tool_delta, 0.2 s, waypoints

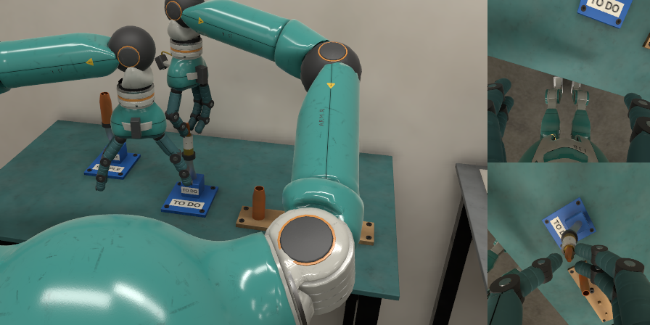R -101 484 974, 0 100 -1, 62 1 78, 14, tips 0 -16 145, 12 15 147, -12 14 146. L -169 510 818, 0 100 0, 100 0 5, 126, tips 0 75 145, 12 -74 147, -12 -74 147. Base. Camera 1502, 1 50 87, 100 -1 0

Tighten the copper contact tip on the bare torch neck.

R500500500500500502492t500504500i500494499m500496500
